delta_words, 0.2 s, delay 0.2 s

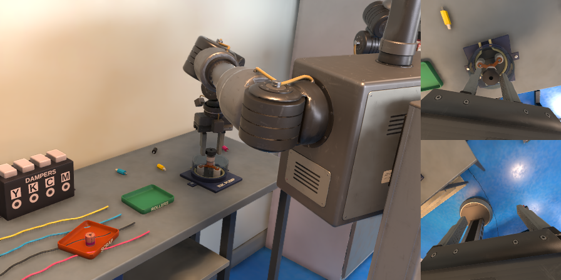R 480 451 1415, 0 100 0, 87 0 50, 110. L 49 607 1397, 0 100 0, 94 0 35, 42. Base. Camera 700, 3 38 93, 100 -8 0

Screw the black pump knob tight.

R right 0 L right 0 ccw 11
